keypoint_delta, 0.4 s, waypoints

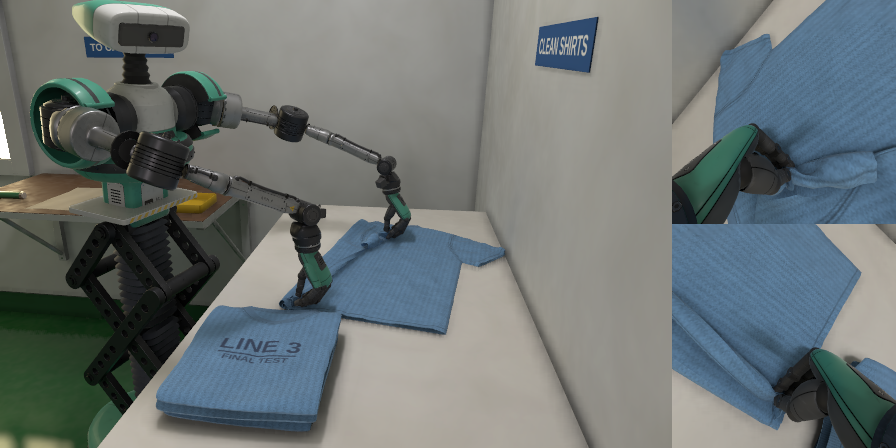R -81 564 1103, -51 84 17, 80 54 -26, 0, tips 14 38 125, 21 50 126, 3 49 124, -12 47 121, -28 49 109. L 168 562 1539, -39 91 13, -87 -41 29, 0, tips 14 -42 124, 21 -51 126, 6 -52 127, -12 -47 122, -28 -49 109. Base. Camera 589, 0 32 95, 100 0 0

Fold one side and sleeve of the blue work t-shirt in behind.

R500499500492495503509507497t501490500i500515500m500517501r499520500l499519501 L500500500492496503508504498t502514500i499486500m499489500r499482501l500480500
